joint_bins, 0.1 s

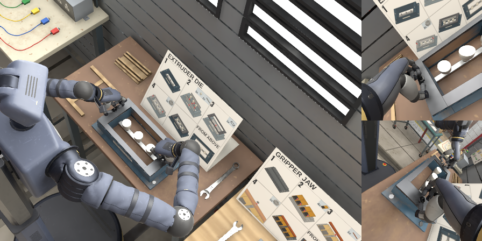R joints 59 59 -82 100 108 -60 -76, 425 -198 925, 0 0 -100, -22 98 0, 12, tips 17 28 106, 17 66 108, 6 44 74, -10 40 66, -21 39 59. L joints 17 32 -47 125 11 -82 54, 426 100 923, -2 -13 -99, -100 10 1, 15, tips 17 -25 106, 17 -67 108, 6 -43 73, -10 -40 65, -21 -39 59. Torso joints 799. Base. Camera -144 -776 2677, 37 33 -87, 74 -67 6

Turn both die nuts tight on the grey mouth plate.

132 118 127 119 127 106 101 32 128 128 128 128 128 128 128 128 128 128 128 128 128 128 128 129 120 125 125 116 112 135 23 129 122 128 129 131 128 128 128 128 128 128 128 128 128 128 128 128 128 128
